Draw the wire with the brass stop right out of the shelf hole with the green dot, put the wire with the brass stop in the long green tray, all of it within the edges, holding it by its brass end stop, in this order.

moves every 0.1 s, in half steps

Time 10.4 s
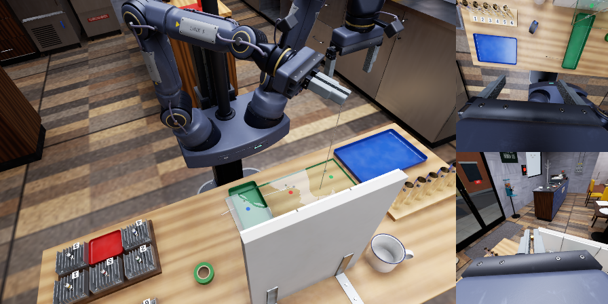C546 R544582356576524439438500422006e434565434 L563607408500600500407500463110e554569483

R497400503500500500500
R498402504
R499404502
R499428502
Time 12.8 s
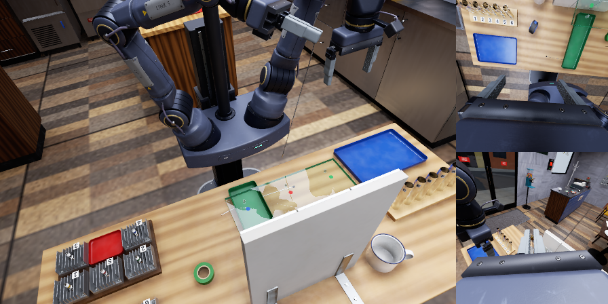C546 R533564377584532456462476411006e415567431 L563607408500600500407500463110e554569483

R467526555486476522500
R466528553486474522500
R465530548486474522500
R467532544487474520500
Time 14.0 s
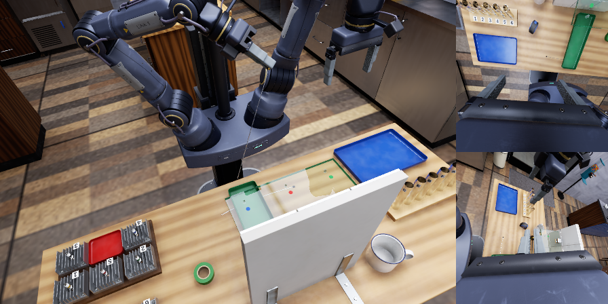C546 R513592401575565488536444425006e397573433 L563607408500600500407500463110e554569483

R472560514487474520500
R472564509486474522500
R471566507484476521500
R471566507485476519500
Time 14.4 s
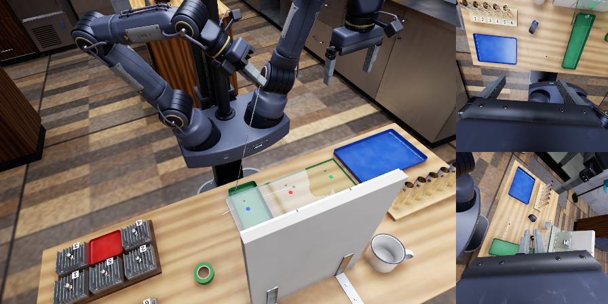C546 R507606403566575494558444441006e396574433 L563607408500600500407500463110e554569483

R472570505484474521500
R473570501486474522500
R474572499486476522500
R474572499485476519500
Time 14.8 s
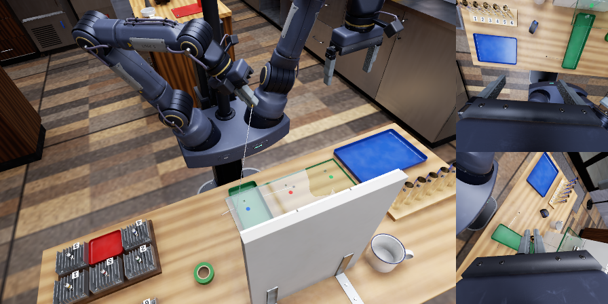C546 R501622403554584497577450460006e397573433 L563607408500600500407500463110e554569483

R473574497485476519500
R476574496484476521500
R476574496484474521500
R476574494485474519500
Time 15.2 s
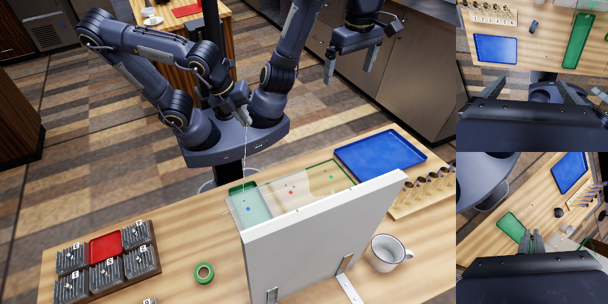C546 R496639401541591496589459481006e400572433 L563607408500600500407500463110e554569483

R476574494485476519500
R478574495484476521500
R481570494484474521500
R482570492484474521500
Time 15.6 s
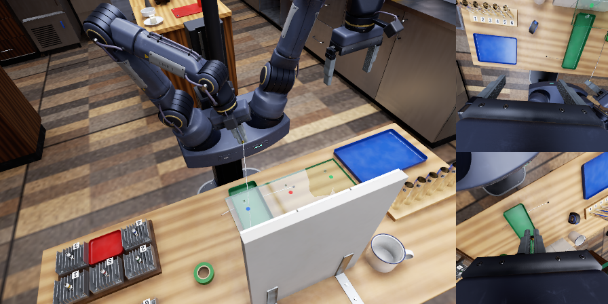C546 R492655400527596492596474503006e407569431 L563607408500600500407500463110e554569483

R482568492484476521500
R484566493484476521500
R485560493485474519500e560488498
R486556496485474519500
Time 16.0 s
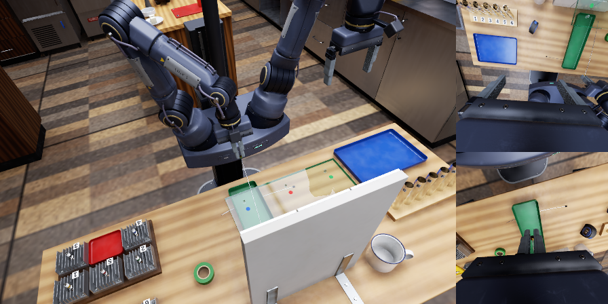C546 R489668398514598486597489522006e420566430 L563607408500600500407500463110e554569483

R490552498488480517500
R493546497491486511500
R495538498495492506500
R496526500
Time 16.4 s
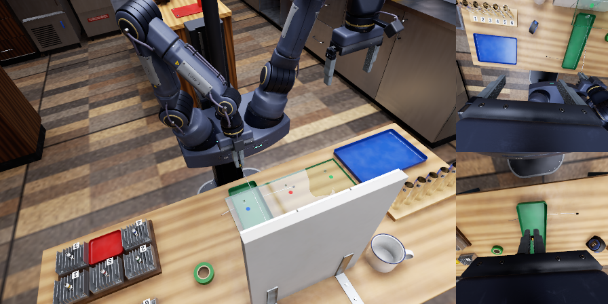C546 R487679397507598481594500533006e431566429 L563607408500600500407500463110e554569483

R497514503
hold
hold
hold
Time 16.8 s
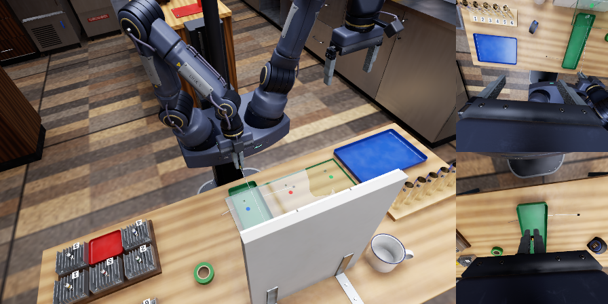C546 R487680397507598481594500533006e433566428 L563607408500600500407500463110e554569483

hold
hold
hold
hold
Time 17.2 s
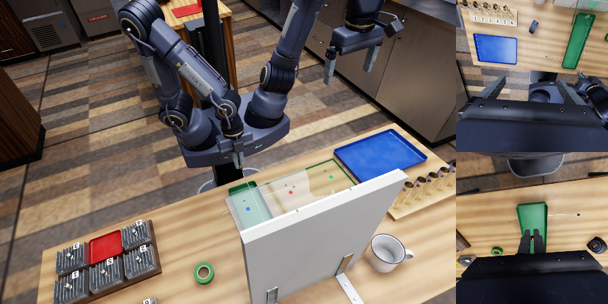C546 R487680397507598481594500533006e433566428 L563607408500600500407500463110e554569483

R501512498
R502528496500502500500
R502554495502504501500
R502576495505504502500
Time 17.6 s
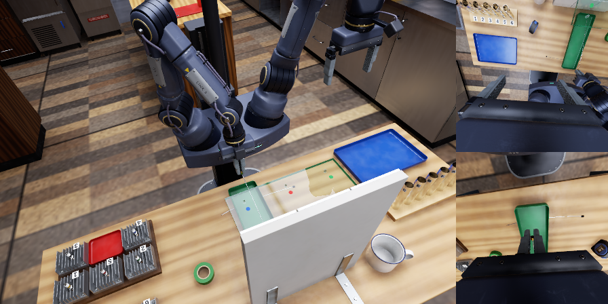C546 R488689396506598482595500531006e441566426 L563607408500600500407500463110e554569483

R502586496510502502500
R501586498510502502500
R500580500512502503500
R499572502514500504500
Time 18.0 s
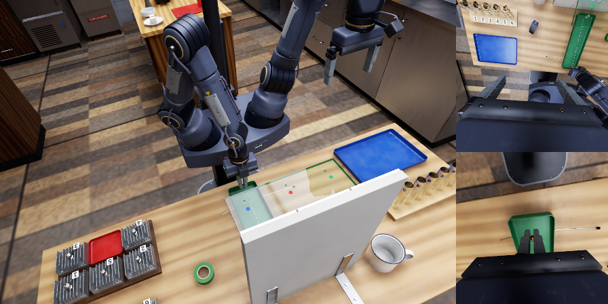C546 R488708395502600491595501530006e462574415 L564607408500600500407500463110e554569483

R497560501512500503500
R497546501510500502500
R497530501508500501500
R499518502
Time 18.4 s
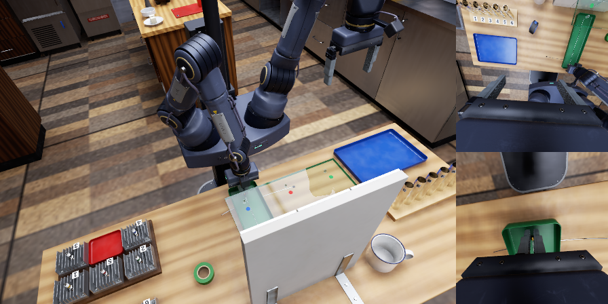C546 R488717395501600497595500530006e469582404 L563607408500600500407500463110e554569483

hold
R497500501500500500500
hold
hold
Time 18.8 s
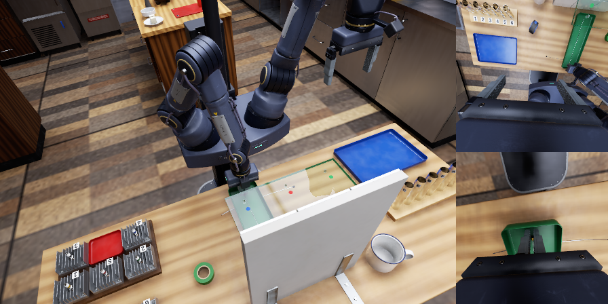C546 R488718395501600498595500530006e469583403 L563607408500600500407500463110e554569483

R499500502500500500519
hold
hold
hold
hold
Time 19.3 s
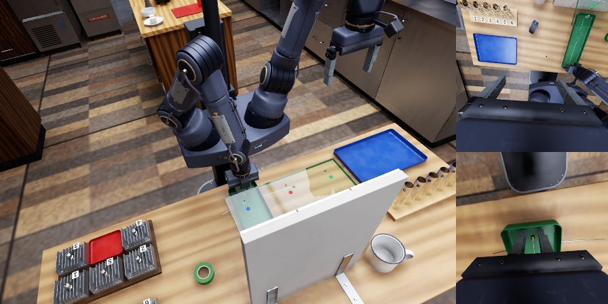C546 R488718395501600498595500530025e469583403 L563607408500600500407500463110e554569483

hold
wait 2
R497484501e487488510
R497464501e467476516
R497434501e435458523
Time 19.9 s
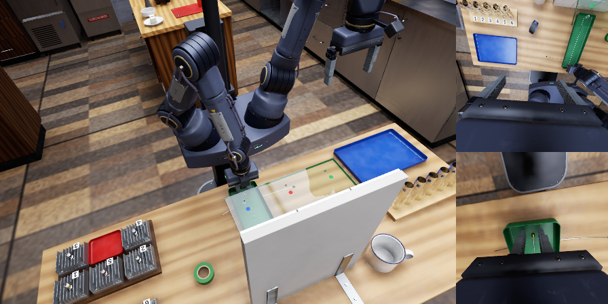C546 R488714395501600498595500530025e466581405 L564607408500600500407500463110e554569483

R498410499e411450533
R500396500e400450538
R499398502e403460540
R499408502e418472536
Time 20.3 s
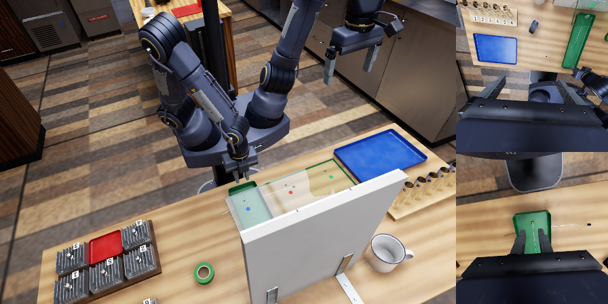C546 R488694395501600498595500530025e446571413 L563607408500600500407500463110e554569483

R499420502e434482530
R497442501e455488522
R497466501
R500484500
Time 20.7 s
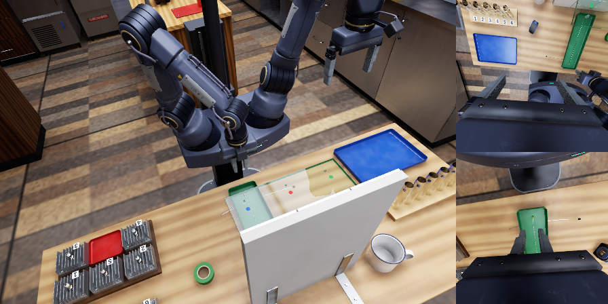C546 R488681395501600498595500530025e435568418 L563607408500600500407500463110e554569483

hold
hold
hold
hold
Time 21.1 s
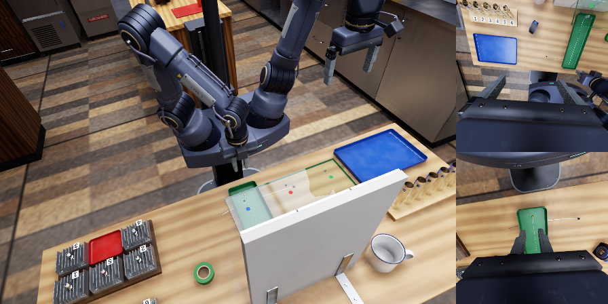C546 R488680395501600498595500530025e435568419 L563607408500600500407500463110e554569483

hold
hold
hold
hold
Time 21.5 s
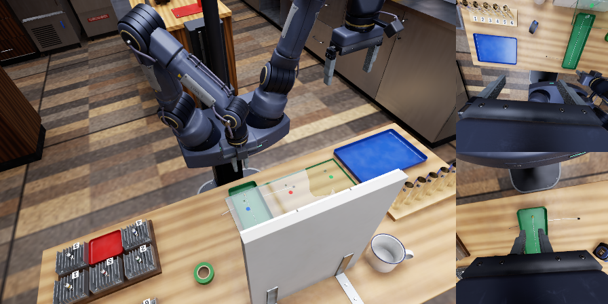C546 R488680395501600498595500530025e435568419 L563607408500600500407500463110e554569483

done
